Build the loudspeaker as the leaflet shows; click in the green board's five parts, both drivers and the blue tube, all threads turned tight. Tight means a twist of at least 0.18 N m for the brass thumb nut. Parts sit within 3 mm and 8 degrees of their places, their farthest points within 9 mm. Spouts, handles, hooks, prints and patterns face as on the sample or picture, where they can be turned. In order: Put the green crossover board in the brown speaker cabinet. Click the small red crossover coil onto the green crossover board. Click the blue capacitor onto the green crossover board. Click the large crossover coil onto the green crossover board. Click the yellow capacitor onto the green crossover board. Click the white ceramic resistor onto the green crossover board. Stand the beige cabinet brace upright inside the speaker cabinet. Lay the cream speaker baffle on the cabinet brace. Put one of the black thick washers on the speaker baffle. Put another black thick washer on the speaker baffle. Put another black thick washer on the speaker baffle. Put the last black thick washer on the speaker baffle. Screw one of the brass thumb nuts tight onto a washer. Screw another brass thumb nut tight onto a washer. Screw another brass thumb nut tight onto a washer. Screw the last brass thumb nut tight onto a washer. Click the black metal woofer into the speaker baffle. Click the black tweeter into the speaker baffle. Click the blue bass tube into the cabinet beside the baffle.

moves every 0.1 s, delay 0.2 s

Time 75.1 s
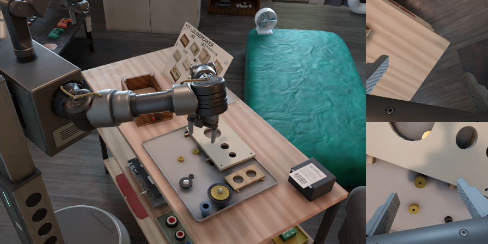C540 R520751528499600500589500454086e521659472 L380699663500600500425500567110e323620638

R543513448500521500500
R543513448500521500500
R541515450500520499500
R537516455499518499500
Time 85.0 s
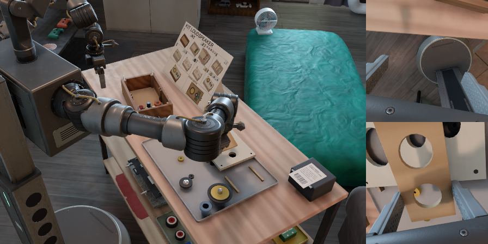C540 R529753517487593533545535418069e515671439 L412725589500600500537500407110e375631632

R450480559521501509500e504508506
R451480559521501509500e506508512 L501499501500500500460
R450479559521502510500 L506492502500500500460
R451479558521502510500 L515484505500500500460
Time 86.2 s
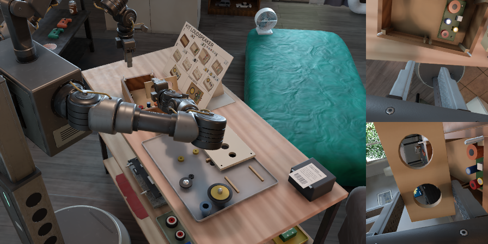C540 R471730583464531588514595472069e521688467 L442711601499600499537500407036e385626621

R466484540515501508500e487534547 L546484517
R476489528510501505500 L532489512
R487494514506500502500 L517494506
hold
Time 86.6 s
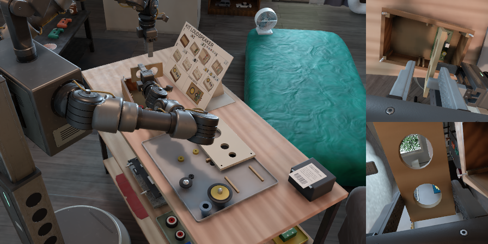C540 R453722603463504593501600497069e517703488 L465703610499600499538499407036e400627604

R499500501501500500500
hold
hold
L499508500501501500494
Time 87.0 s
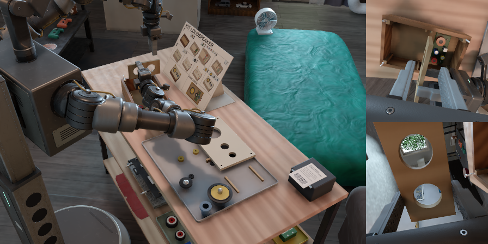C540 R451721605463500593500600500069e515707492 L468702610500600499538500407036e404629599

L499516499
L499525499
L499529499
L500525500
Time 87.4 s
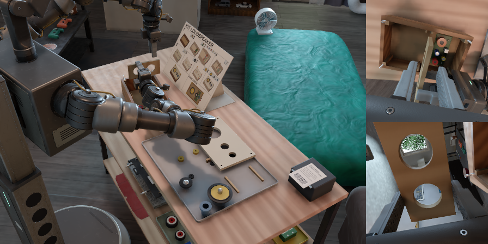C540 R451721605463500593500600500069e515707492 L468705610500600500537500407030e404630600

L500518500
L500509500
L499504499500500500470
hold
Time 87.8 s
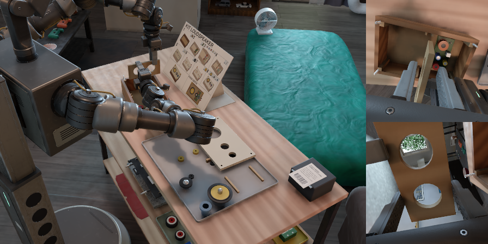C540 R451721605463500593500600500069e515707492 L468715610500600500537500407030e405635604

hold
hold
hold
hold
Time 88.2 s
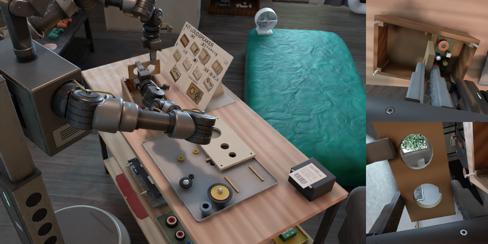C540 R451721605463500593500600500069e515707492 L467715610500600500537500407008e405635605

R499499500500500500522
hold
hold
R500500500
R501500498
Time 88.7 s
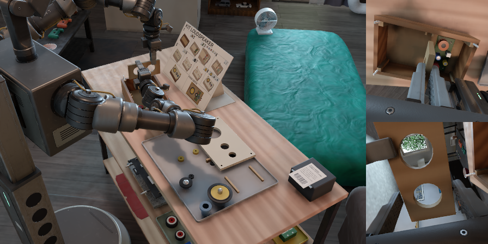C540 R451721605463500593500600500076e515707492 L467715610499600500537500407007e405635605

R505500487
R509500476
R511500470
R511501471499500500470 L500501499
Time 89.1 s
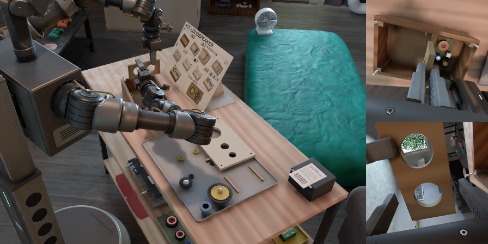C540 R451721603463500593500600500091e516707491 L467715610500600500537500407007e405635605

R515505477495500498500 L500510500
R521510482490500496500 L499521500
R533517480483499492500e510460473 L499533501
R544523473478499489500e509451469 L500538500
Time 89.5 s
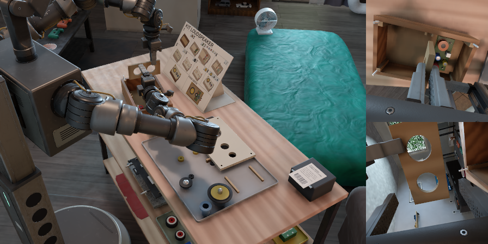C540 R456721593463502593501600498089e518704479 L467716610500600500537501407007e405636605

R553526467474499487500e507448466 L500535500
R556527463472499487500e502455473 L500526500
R557527463471499487500e501458481 L500514500
R557528462470499487500e501463491
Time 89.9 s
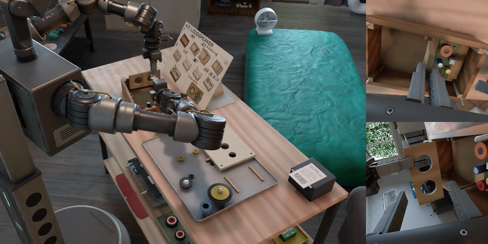C540 R469728585464527589512596476061e521688467 L467728610499600500537500407007e406644609

R557528462470499487500e500469502
R558526461470498487500e501470509
R558526460470498487500e501473519
R558526460470498487500e501475527
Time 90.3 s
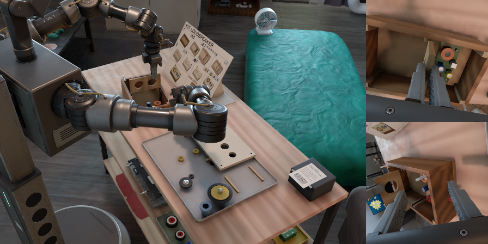C540 R495740569473567569530574440061e521674462 L467734610500600500537500407007e407646609

R558525460470497487500
R558525460470497488500
R555524462472497489500
R550524466474497490500
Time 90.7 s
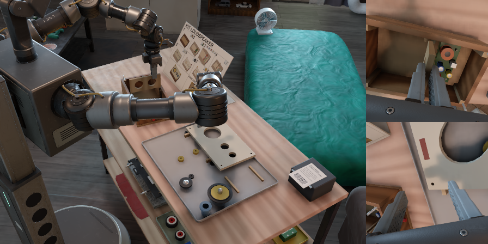C540 R515749555484589542541545420061e522665470 L467734610500600500537500407007e407646609

R536522475481498492500e499506536
R522519485487498494500e500512523
R509513493e500509512
hold
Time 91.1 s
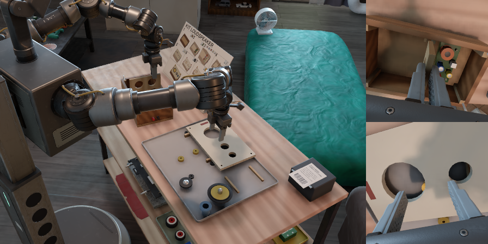C540 R537759540497600505548506412061e521663484 L468734610500600500537500407007e407646609

hold
hold
hold
L500503501498500504500
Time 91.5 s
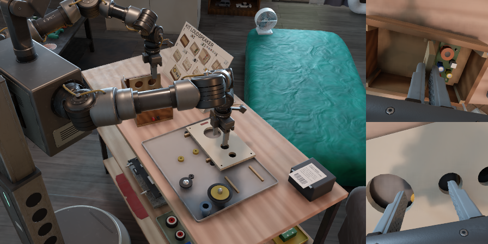C540 R540762539500600500549500413061e521665487 L468734610500600500537500407007e407646609

L501506501496500507500
L501508500497500506500
L502508500
L501507501
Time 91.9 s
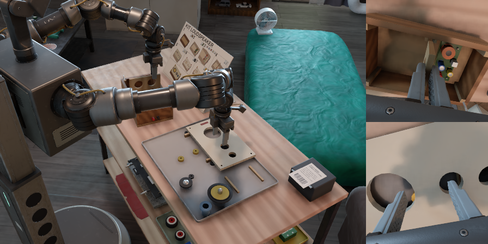C540 R539762539500600500549500413061e521665487 L467735611495600497537499407007e409648606

L501505501
L500503501501500498500
L500503500501500497500
L499503499501500496500
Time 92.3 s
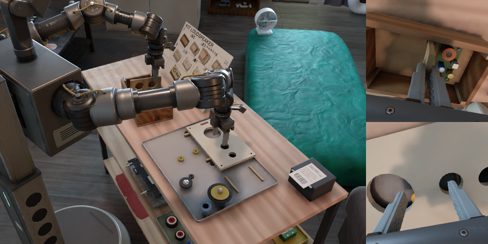C540 R540762539500600500549500413061e521665487 L468737611493600497537499407007e412651604

L498504500501500496500
L498505500501500497500
L498507500501500498500
L499505499
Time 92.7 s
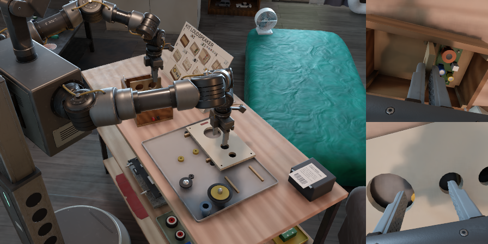C540 R540762539500600500549500413061e521665487 L468739610497600499537500407007e409651608

hold
L500500500
hold
hold
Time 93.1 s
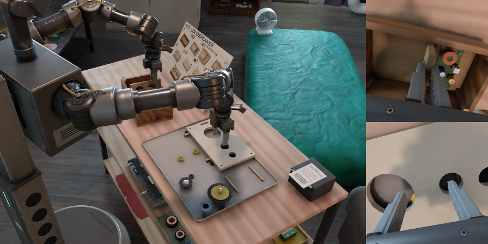C540 R540762539500600500549500413061e521665487 L467741610499600499537500407007e408651610

L499507500
L499515500500500499500
L499522500
L499525500
L499524500
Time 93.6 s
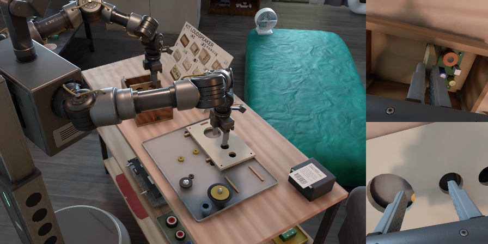C540 R540762539500600500549500413061e521665487 L467742610499600499537500407007e408653611

L500521500
L500516500
L499512500
L499506500
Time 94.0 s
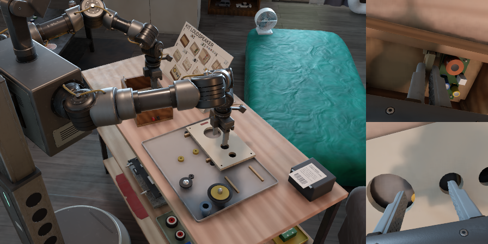C540 R540762539500600500549500413061e521665487 L467752610500600499537499407007e409659612

hold
hold
R501505501 L500502500
R501510501 L500501500500500500516
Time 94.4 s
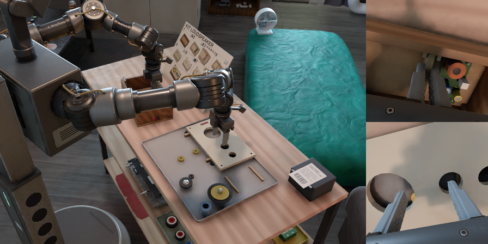C540 R540762539500600500549500413061e521665487 L467755610500600499537500407007e409661612

R500513501 L500500500
R500511500500500500460 L500498500
R500506500500500500460 L499487500
R500501500500500500460 L496474501
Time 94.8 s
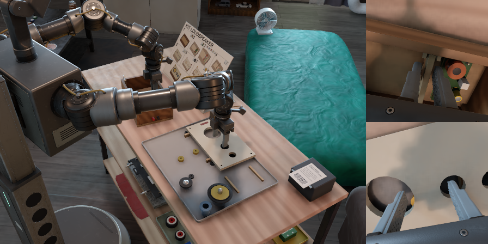C540 R540766539500600500549500413061e521667488 L467755610500600500537500407024e409661612

R499494500 L483463506
R499488500500500500460 L468459511
R499484501500500500490 L453462517
R499484501500500499490 L446468520
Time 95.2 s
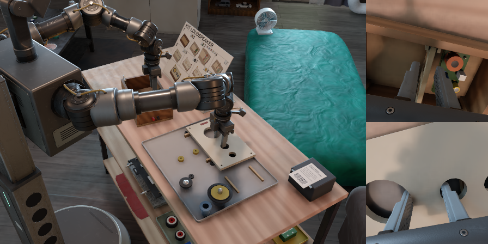C540 R540767539500600500549500413042e521668488 L466749611500600500537500407023e406655614

R499489500500501499490 L453477517e460475529
L467485511
L483493505
hold
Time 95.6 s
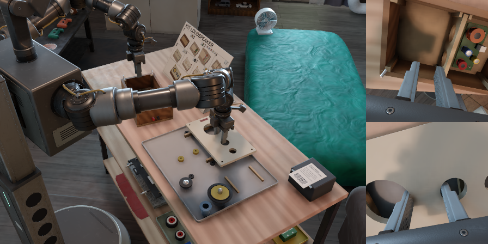C540 R540762539501600500549500413041e521665487 L447734617501600500537500407023e389642628

hold
L499500500
hold
hold
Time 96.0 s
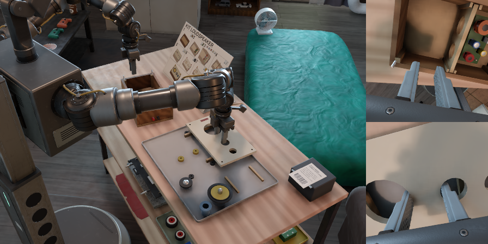C540 R540762539500600500548500412041e521665487 L443732618500600500537500407023e386640630

hold
R494491505 L490498504500498500513
R486482512 L477494508500496500500
R476469521500501500500 L459489515500494500500
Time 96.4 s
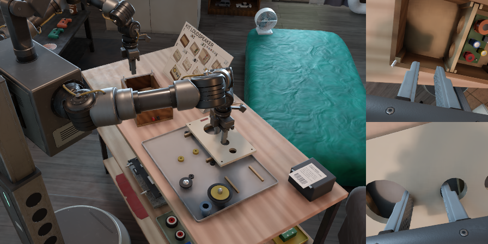C540 R540762539500600500548500412041e521665487 L443732618500600500537500407023e386640630

R467461527 L446486520500492500500
R461456533500502500500 L437485523500491500500
R458459535e490475526 L436484523500491500500e437488524
R454466539500502501500e486471534 L435484523500491500500e435488518
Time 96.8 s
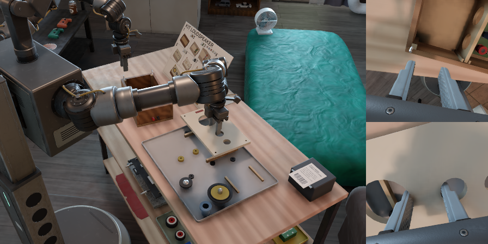C540 R532752546500600500547500412041e520660490 L430729623500600500544500410036e373637637

R452474541500502501500e483473539 L435484523500490500500
R449484543500502500500e482483543 L435484523500490501500
R448492543500502500500e481493545 L435484523500490501500
R447497544500502500500e479498547 L435484523500490501500
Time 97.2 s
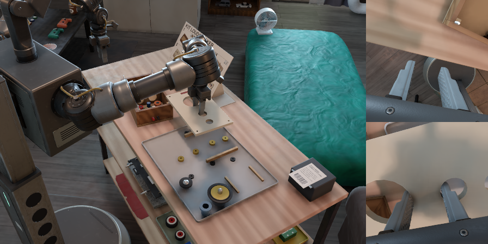C540 R515739560500600500545500410041e514650502 L405723631501600500555500416036e347633644

R449499544500502500500e476500548 L436484523500490501500e430496495
R448499545500502500500e473502549 L438484522500491501500e434496491
R447501544500502500500e467498549 L442485520500492500500e440502489
R448502544501503500500e463495547 L454489516500493501500e454506492
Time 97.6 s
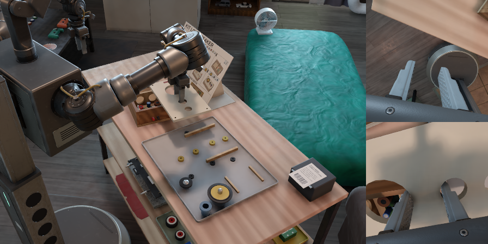C540 R494737576500600500542499409041e506648520 L380717640500600500565500424036e320632645

R449504544e460499546 L468492512500495501500e470503492
R451505542501502501500e460505543 L484495506e487498495
R455506538500502501500 Le496497497
R465505530 L500499500
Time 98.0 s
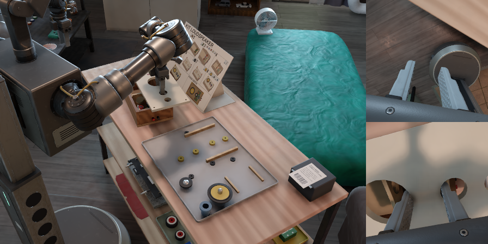C540 R473738593501600500538499408041e491647539 L361712646501600500572499431036e300633641

R476504521500501500500
R488501510
R496499503
hold
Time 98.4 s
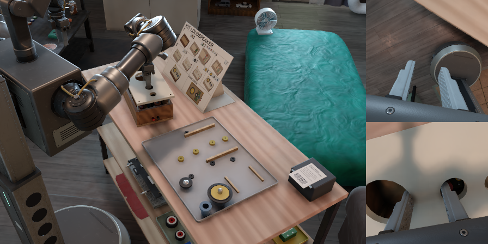C540 R459741605500600499536499407041e478651551 L359712647500600500573500431036e299633640

hold
hold
hold
R500503500
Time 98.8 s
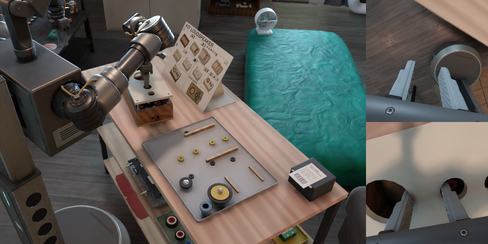C540 R458741606500600499536500407041e477651552 L360712646500600500573500431036e299633640

R500506500
R500508500
R500507500
R500507499
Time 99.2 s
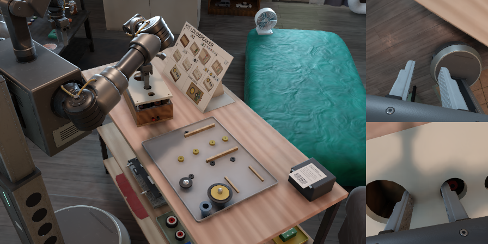C540 R458742606500600499536499407041e477652552 L359712646500600500573500431036e299633640

R500506499
R500504500
hold
hold
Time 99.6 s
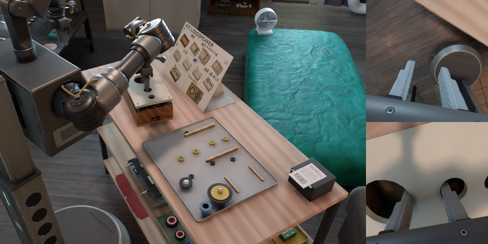C540 R458746606500600499536499407041e478654552 L359712646500600500573500431036e299633640

hold
hold
hold
R500498499
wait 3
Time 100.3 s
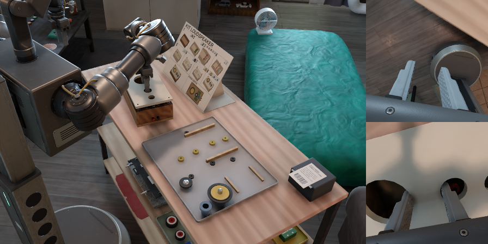C540 R458746606500600499536499407041e477654552 L359712646500600500573500431036e299633640

R500504499
R500509499
R500512499
R500511500
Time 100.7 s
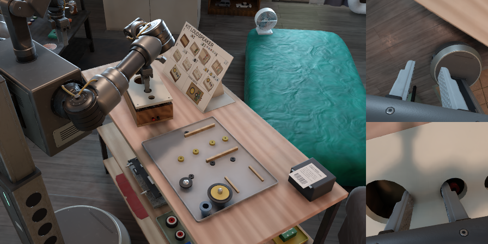C540 R458746606500600499536500407041e478655552 L359712646500600500573500431036e299633640

hold
hold
hold
hold
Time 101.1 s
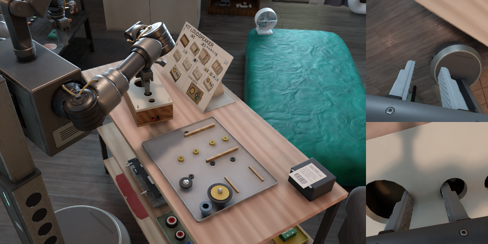C540 R458750606500600499536499407041e478658553 L359712646500600500573500431036e299633640

R500500500500500500516
hold
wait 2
R500498499
R501490497500502500500
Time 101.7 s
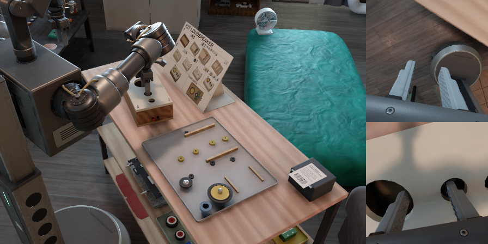C540 R458750606500600499536499407057e478658553 L359712646500600500573500431036e299633640

R506480493500505500500
R518475481500516500500
R531476466500527500478e534482467
R542481455500535500500e541479456
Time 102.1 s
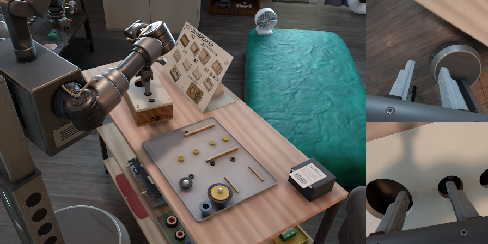C540 R458747605500600499534499406057e479655552 L359712646500600500573500431036e299633640

R545485451500538500500e542484451
R546492449500540500500e541493449
R545498449500541500500e539502448
R545508451500540500500e536510449
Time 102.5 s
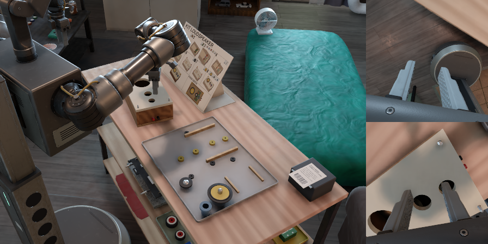C540 R471740593500600500499500400043e494648537 L359712646500600500573500431036e299633640

R543519453499537500500e531517454
R539533457499534500500e527524459
R533544463500529500500
R527550470500524500500
